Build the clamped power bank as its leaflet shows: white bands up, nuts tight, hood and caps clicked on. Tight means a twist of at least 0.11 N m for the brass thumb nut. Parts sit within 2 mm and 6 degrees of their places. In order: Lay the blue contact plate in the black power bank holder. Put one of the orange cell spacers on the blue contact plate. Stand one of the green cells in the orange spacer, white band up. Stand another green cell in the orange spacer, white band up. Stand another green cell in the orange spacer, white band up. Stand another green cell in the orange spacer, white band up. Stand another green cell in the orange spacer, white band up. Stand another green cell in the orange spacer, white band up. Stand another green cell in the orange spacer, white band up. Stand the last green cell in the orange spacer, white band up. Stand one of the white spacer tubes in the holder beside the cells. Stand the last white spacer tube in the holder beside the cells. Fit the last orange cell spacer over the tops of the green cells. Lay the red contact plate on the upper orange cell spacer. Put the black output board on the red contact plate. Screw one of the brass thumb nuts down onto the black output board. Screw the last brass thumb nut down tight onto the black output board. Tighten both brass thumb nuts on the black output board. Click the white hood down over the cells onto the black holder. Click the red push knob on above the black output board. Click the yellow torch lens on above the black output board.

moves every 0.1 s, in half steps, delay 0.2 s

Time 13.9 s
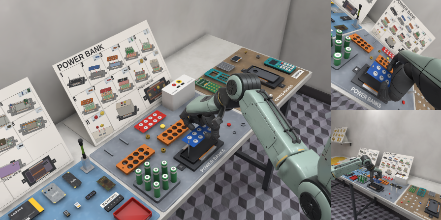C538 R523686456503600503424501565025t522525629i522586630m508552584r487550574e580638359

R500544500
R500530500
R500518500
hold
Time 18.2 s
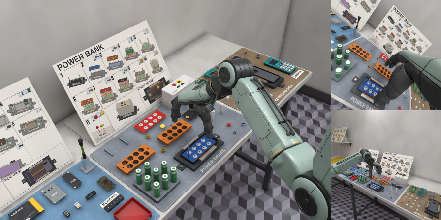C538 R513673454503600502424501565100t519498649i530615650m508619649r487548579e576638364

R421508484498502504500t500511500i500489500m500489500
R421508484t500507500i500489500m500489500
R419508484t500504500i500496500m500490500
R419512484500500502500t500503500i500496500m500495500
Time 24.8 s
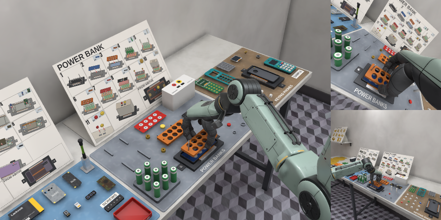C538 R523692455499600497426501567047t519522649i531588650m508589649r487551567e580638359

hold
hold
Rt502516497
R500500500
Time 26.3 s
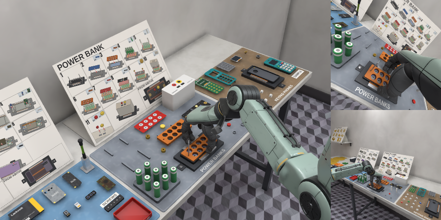C538 R523694455499600498426501567061t519516649i531595650m508595650r487550570e580638359

R500498500r500500505
R500496500
R500486500r500500502
R500472500r500500501
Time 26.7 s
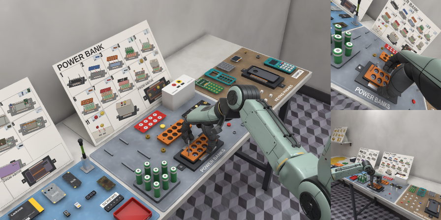C538 R523694455499600498426501567061t519516649i531596650m508596650r487549578e580638359

R500460500
R500452500
R500442500
R500436500
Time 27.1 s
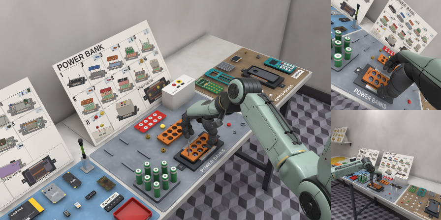C538 R523686455499600498426500567061t519516649i531596650m508596650r487549579e579638359

R500444500
R500460500
R500480500
hold
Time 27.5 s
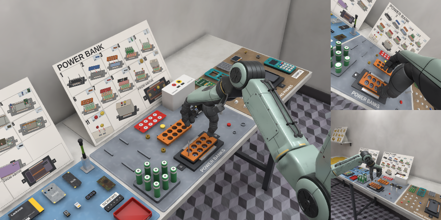C538 R523673455499600498426500567061t519516649i531596650m508596650r487549579e579638361

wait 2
Rt500497501i498504501m499494498
Rt500488501i495514501m498479487
R500498500t500478500i494519500m498463466
Rt500476498i493523498m500464450
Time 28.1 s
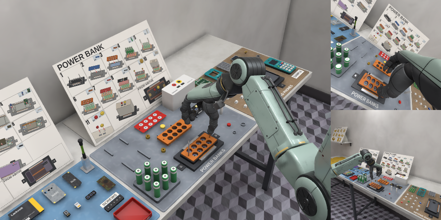C538 R523673455499600498426501567062t519514649i530599651m508592648r487549579e579638362

Rt500482497i493516497m501481458
Ri496508498m501496478
Ri498502499m501499490
hold
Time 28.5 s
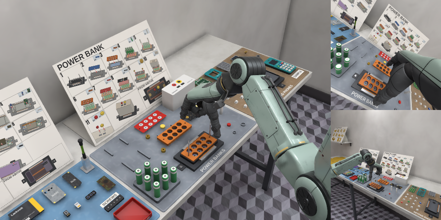C538 R523673455499600498426501567081t519489648i521624649m507553596r487549579e579638362

hold
hold
hold
R490494493500494500500t500506501i499498500
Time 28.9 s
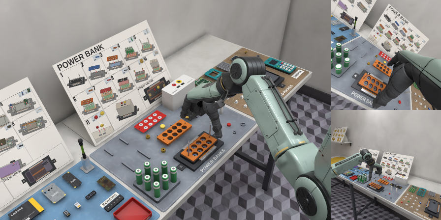C538 R523673455499600498426501567082t519487647i520623649m508552590r487549579e579638362

R479490487500488500500t500510502i499495501
R473494482500486500500t500512501i499493500
R473500482500484500500t500512500i500494499
R473504482500484500500t500511500i500494499
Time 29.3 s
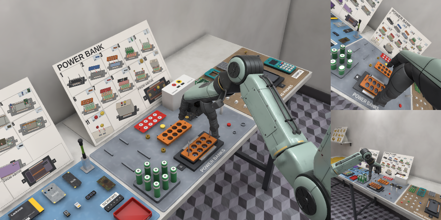C538 R519671452499600498421501562069t519496649i519616651m508552589r487549579e578638362

R473504480500486500500t500511500i500493500
R473504480500486502500t500511500i500491500
R473502482500484502500t500511500i500489500
R475502483500484500500t500510500i500490500
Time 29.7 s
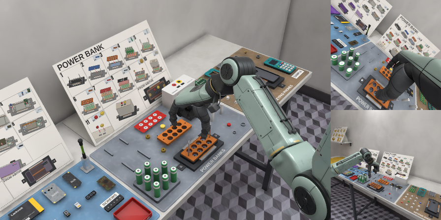C538 R513672448499600498415500552050t519510649i519606650m508552589r487549579e578638363

R473504482500484500500t500510500i500490500
R473504482500484502500t500509500i500490500
R473504480500484502500t500509500i500489500
R473504480500486500500t500509500i500489500
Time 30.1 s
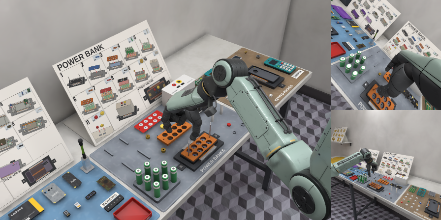C538 R507673444499600498409500541031t519522649i519593650m508552589r487549579e577638364

R473502482502486500500t500509500i501489500
R473502482500484500500t501501499i501495499
R473504482500484500500t500498500i500498500
R473504480500484502500t500501500i500498500
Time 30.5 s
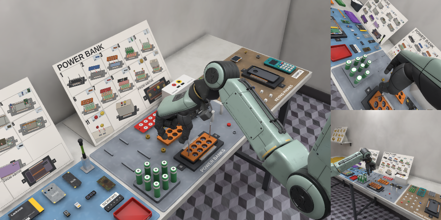C538 R501674440500600499405500530016t519532649i520581650m508552589r487549579e575637366

R475504483500486502500t500501500
R475504483500486500500t501508499i501492499m500500498r500500498
R473504480500484500500t500502500i500499500m500501500r500500501
R473504482500484500500t500502500i500498500r500500501
